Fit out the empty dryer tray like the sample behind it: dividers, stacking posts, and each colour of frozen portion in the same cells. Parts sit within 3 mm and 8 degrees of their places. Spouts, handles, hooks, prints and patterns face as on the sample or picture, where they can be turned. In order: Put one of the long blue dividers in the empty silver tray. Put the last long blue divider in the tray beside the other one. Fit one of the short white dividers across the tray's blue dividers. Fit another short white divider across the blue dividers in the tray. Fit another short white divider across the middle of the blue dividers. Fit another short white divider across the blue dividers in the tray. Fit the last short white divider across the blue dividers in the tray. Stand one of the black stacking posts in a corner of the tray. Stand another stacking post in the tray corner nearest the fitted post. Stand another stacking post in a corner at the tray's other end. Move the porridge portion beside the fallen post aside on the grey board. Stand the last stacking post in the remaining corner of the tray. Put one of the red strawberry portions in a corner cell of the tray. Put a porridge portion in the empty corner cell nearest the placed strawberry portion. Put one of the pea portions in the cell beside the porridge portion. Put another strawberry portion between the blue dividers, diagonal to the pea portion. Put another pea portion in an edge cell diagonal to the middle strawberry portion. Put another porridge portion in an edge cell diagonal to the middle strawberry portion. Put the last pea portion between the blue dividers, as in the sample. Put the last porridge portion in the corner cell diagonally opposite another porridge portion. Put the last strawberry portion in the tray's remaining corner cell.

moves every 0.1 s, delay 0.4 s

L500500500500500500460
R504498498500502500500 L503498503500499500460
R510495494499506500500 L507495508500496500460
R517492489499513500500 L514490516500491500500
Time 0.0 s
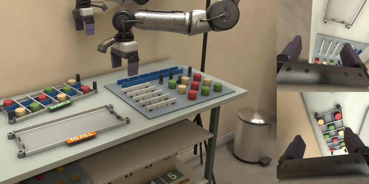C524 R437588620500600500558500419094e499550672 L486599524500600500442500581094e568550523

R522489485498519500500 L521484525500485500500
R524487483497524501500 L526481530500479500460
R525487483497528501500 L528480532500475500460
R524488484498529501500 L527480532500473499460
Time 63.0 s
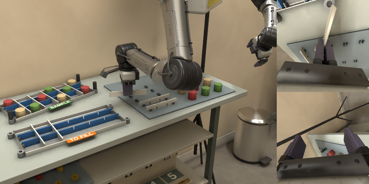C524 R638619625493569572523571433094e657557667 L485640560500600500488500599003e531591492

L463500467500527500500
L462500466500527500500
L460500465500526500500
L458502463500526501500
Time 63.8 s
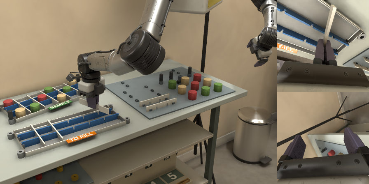C524 R638619625493569572523571433094e657557667 L449640529500600500568500573003e497561471

L495510495500501500500
hold
hold
hold
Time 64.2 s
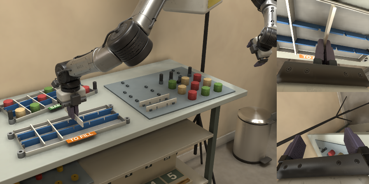C524 R638619625493569572523571433094e657557667 L436644517500600500583500556003e492559472

hold
L500502500
L500504500500501500500
L500505500
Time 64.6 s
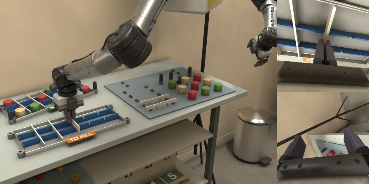C524 R638619625493569572523571433094e657557667 L434646516500600500583500555003e492561473

L500505500
L500505500
L500505500
L500505500
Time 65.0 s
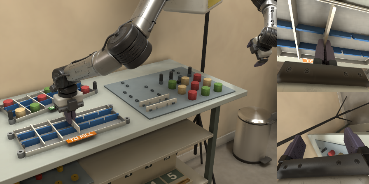C524 R638619625493569572523571433094e657557667 L434647516500600500584500555003e492561473

L500505500
L500505500
L500505500
L500505500
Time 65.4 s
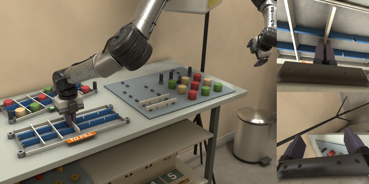C524 R638619625493569572523571433094e657557667 L435650516500600500584500555003e492564474

L500505500
L500504500
hold
hold
